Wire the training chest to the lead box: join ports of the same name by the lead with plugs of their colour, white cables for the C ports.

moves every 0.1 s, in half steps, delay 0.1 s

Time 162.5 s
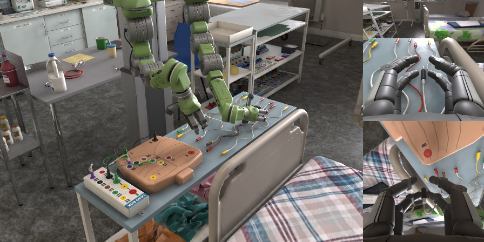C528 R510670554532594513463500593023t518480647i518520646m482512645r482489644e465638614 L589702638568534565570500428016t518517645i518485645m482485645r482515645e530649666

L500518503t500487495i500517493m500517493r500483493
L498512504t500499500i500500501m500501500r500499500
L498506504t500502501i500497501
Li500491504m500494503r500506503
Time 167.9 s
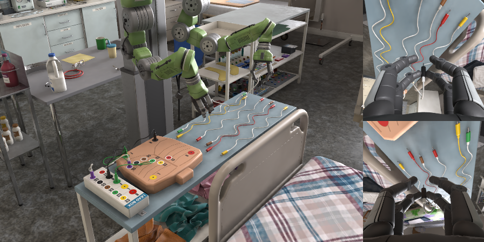C528 R519670586532594513462500593023t518480647i518520646m482512645r482489644e461640638 L591670662489594467595500469023t518519647i518481647m482489645r482512645e534639718

L498498501
hold
hold
B499498500
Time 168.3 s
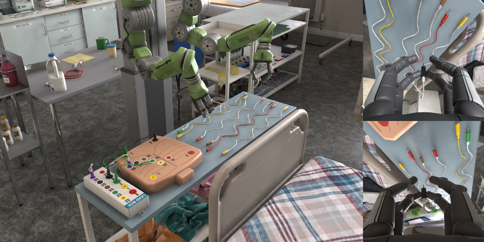C528 R519670586532594513462500593023t518480647i518520646m482512645r482489644e461640638 L591670662489594467595500469023t518519647i518481647m482489645r482512645e534639718

B498493500
B496487500
B494480500
B491474500
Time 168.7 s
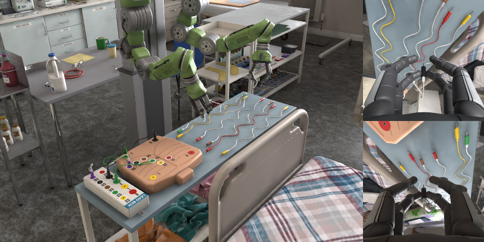C528 R516670585531594513462500593023t518480647i518520646m482512645r482489644e458640636 L588671661489594467595500469023t518519647i518481647m482489645r482512645e532639717

B489468500
R494500499 B487462499
B486457499
B485452499
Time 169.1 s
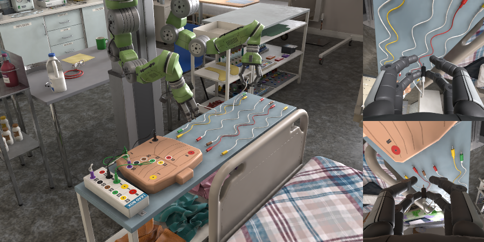C528 R502670577532594513463500593023t518480647i518520646m482512645r482489644e445640629 L573670653489594467595500469023t518519647i518481647m482489645r482512645e519639710

B483448500
B481444500
B480442499
B480439499
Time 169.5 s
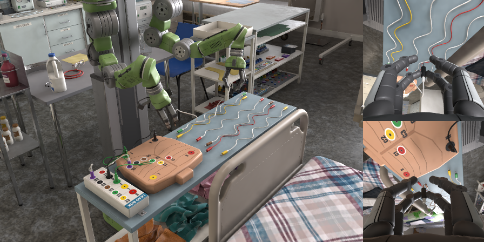C528 R480670564532594513463499593023t518480647i518520646m482512645r482489644e424640618 L552671640489594467595500469023t518519647i518481647m482489645r482512645e498639698

B479437500
B479434500
B479434499
B478434499
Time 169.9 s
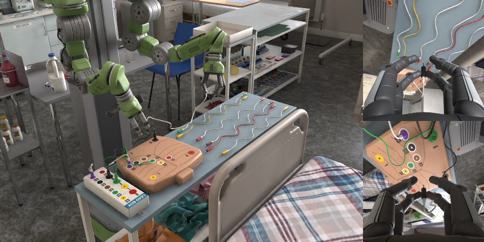C528 R450670548532594513463500593023t518480647i518520646m482512645r482489644e391640600 L522670624489594467595500469023t518519647i518481647m482489645r482512645e465639680

B478436499
B479437499
B480438499
B481441500
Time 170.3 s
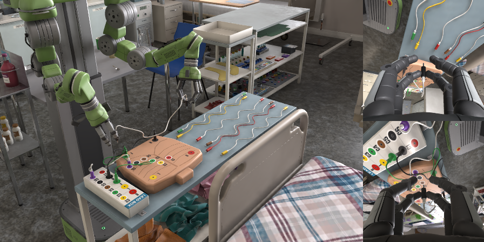C528 R423670533532594513463500593023t518480647i518520646m482512645r482489644e365640586 L495670609489594467595500468023t518519647i518481647m482489645r482512645e439639666

B482444500
B483448500
B484452499
B485457499
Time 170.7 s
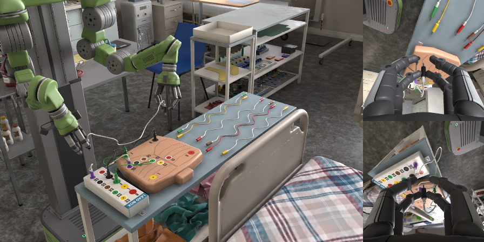C528 R401670521532594513463499593023t518480647i518520646m482512645r482489644e344640574 L473670597489594467595500468023t518519647i518481647m482489645r482512645e418639654

B487462500
B489468500
B492474500
R504498505498500501500 B494480500
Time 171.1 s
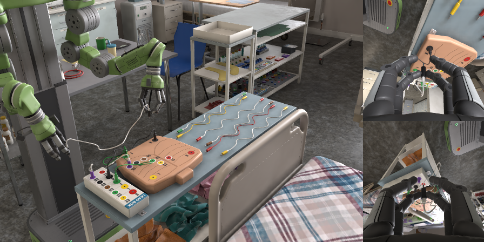C528 R388670515532594513463500593023t518480647i518520646m482512645r482489644e332640568 L461670590489594467595500468023t518519647i518481647m482489645r482512645e407639648

B496486500
B497493499
hold
hold
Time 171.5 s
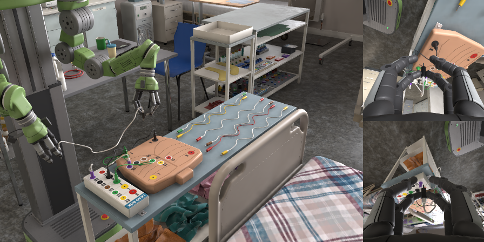C528 R384670512532594513463500593023t518480647i518520646m482512645r482489644e326640565 L456670587489594467595500468023t518519647i518481647m482489645r482512645e401639644

R500498503
hold
R497500500
hold
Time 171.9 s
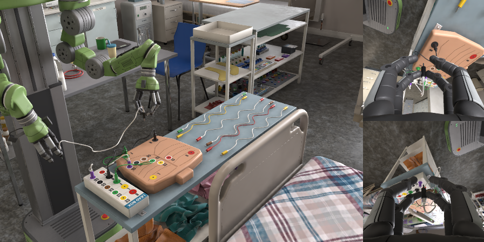C528 R384670512532594512463500593023t518480647i518520646m482512645r482489644e326640565 L457670588489594467595500468023t518519647i518481647m482489645r482512645e401639645

hold
hold
hold
R519500518 L479500476
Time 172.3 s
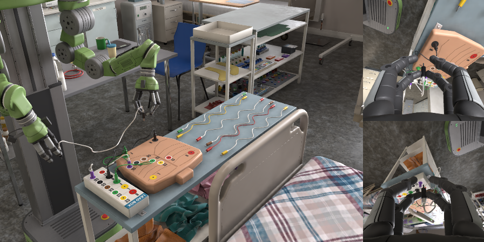C528 R384670512532594513463500593023t518480647i518520646m482512645r482489644e326640565 L456670588489594467595500468023t518519647i518481647m482489645r482512645e401639644

R541502534 L457500450
R558502539502498499500 L443500432
R567504535503498500500 L437500425499498498500
R573508510 L441500419
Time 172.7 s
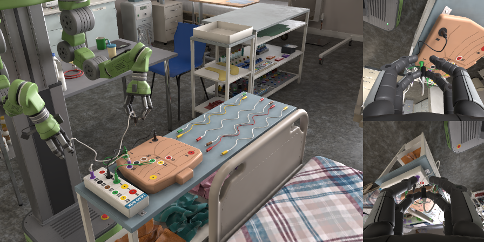C528 R396671520531594514463499593023t518480647i518520646m482512645r482489644e331642565 L445671574490594468595499469023t518519647i518481647m482489645r482512645e397640642

R575512483 L451502416
R569520462502500499500 L486506413
R558528454 L522512413499500498500
R541544461 L547524424
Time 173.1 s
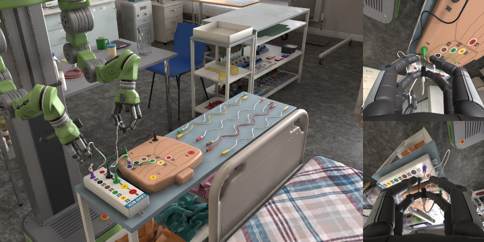C528 R411675513530594515462497593023t518480647i518520646m482512645r482489644e342642555 L442673555491594468595499469023t518519647i518481647m482489645r482512645e402640631

R525554473499500498500 L557536439
R509548488 L543548464
R499536498 L525554486496498498500
R495524504 L510546500
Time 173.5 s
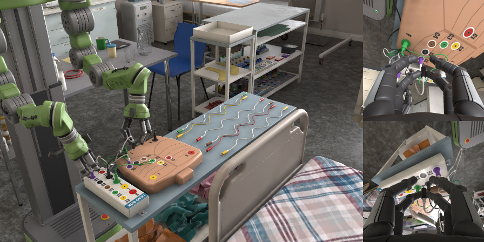C528 R415686509530594515462497593023t518480647i518520646m482512645r482489644e343646554 L450683545490594467595499469023t518519647i518481647m482489645r482512645e408642624

R497516502 L501532504
R498510501 L500520503
R500508500 L501514502
L501508502
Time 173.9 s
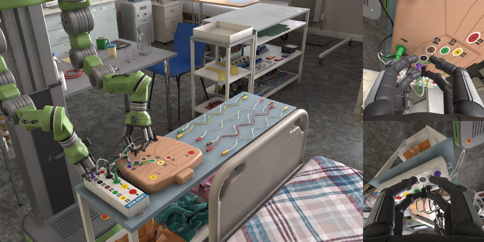C528 R415689509531594515462498593023t518480647i518520646m482512645r482489644e343647554 L451688545491594467595498469023t518519647i518481647m482489645r482512645e408644624

R498502501
hold
hold
R498498501
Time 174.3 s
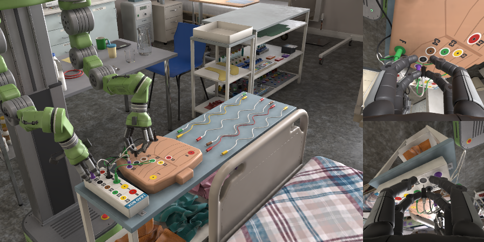C528 R415689509531594515462498593023t518480647i518520646m482512645r482489644e343647554 L451689545491594466595498470023t518519647i518481647m482489645r482512645e408644625

L498500501
R498500501 L498502501
R498508501 L498508501503500500500
R498516501 L498514501504502502500
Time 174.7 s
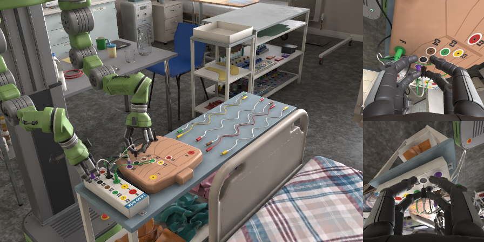C528 R415690509531594515462498593023t518480647i518520646m482512645r482489644e343647554 L451690545491594467595498470023t518519647i518481647m482489645r482512645e408644624

R498516501 L498514501
R498512501 L498510501
R498508501 L498508501
R498506501 L498506501
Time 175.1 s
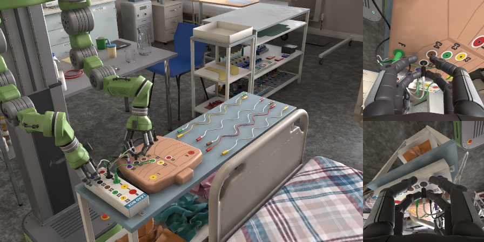C528 R415694509531594515462498593023t518480647i518520646m482512645r482489644e342648554 L451693545490594468595500469023t518519647i518481647m482489645r482512645e408645624

R498504501 L500504503
L500502503
R498500501500498500500
L498500501
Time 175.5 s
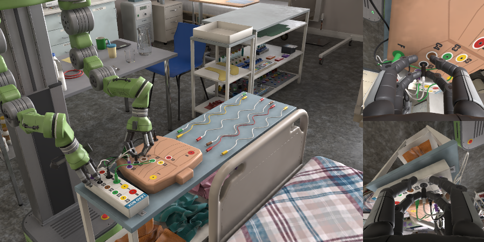C528 R415694509531594515462498592023t518480647i518520646m482512645r482489644e343649554 L451694545490594468595499469023t518519647i518481647m482489645r482512645e408645624

hold
hold
R500504503498500504500 L498504501503500498500
R500506503494500509500 L498508501506500498500
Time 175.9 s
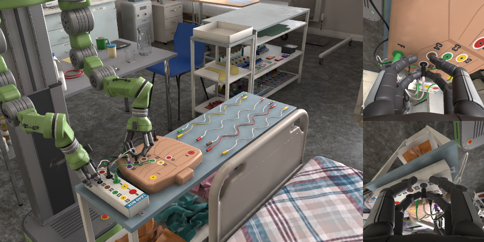C528 R415694509530594515462497592023t518480647i518520646m482512645r482490644e343648554 L451694545491595469595499469023t518519647i518481647m482489645r482512645e408645624

R500506503492500516500 L498508501509500498500
R500506503491500522500 L498508501510498497500
R500508503495500516500 L498506501508500497500
R500508503496500508500 L500506503506500498500
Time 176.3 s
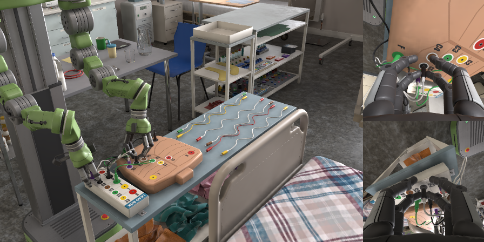C528 R415695509518598510462498592023t518480647i518520646m482512645r482490644e347646554 L451695545493596474595499469023t518519647i518481647m482489644r482512644e408644622

hold
hold
hold
hold
